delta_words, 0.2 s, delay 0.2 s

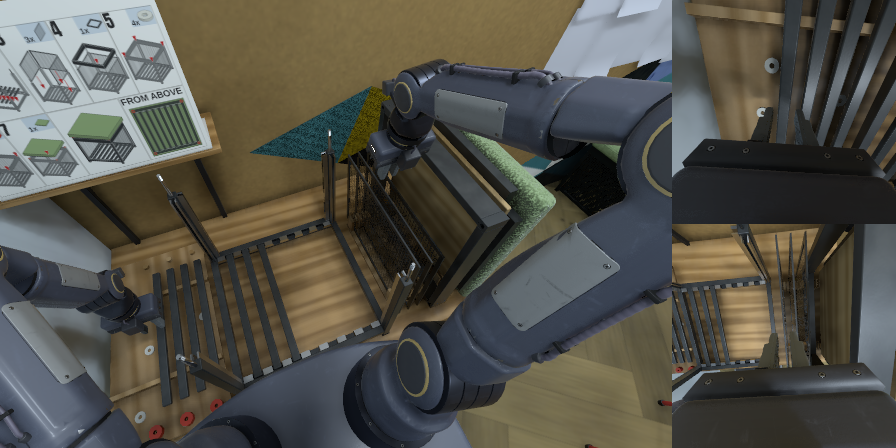R 109 465 464, -8 97 24, 93 -2 38, 16. L -473 801 243, 0 100 0, 92 0 38, 30. Base. Camera 881, 0 82 58, 100 0 0

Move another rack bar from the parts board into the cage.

R right 0 tipaway 0 L right 1 down 16 tipaway 0 B500500500
